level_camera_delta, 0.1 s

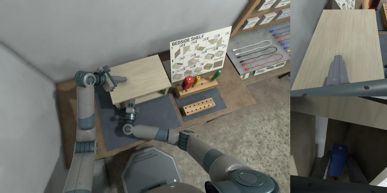R -68 841 370, 10 -13 99, -4 -99 -13, 41. L -121 766 392, 56 74 37, 55 1 -84, 0. Base. Camera 1810, 0 94 35, 100 0 0

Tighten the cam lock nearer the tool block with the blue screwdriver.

R505500504501501499490 L501514500498500501501 B500500500
